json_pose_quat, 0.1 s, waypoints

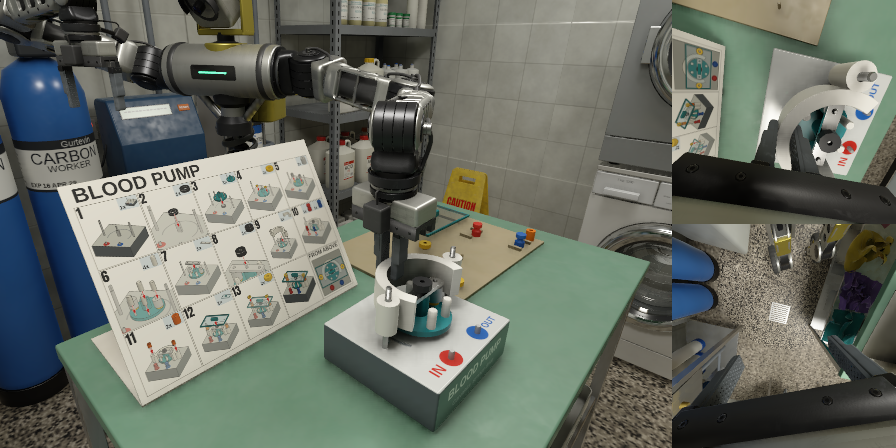R 296 -171 314, 0 0 -100, 0 100 0, 110. L 481 500 135, -7 1 -100, 46 89 -2, 17. Base. Camera 1026 580 440, -88 -26 -40, -29 96 1
{"right": {"position": [0.296, -0.171, 0.314], "rotation": [0.001, 0.001, 1.000, 0.000], "gripper": 0.110}, "left": {"position": [0.481, 0.500, 0.135], "rotation": [0.036, -0.239, -0.970, 0.004], "gripper": 0.017}, "base": [0.000, 0.000, 0.000]}

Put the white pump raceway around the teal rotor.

{"right": {"position": [0.295, -0.172, 0.314]}, "left": {"position": [0.481, 0.500, 0.131], "rotation": [0.030, -0.236, -0.971, 0.001], "gripper": 0.000}}
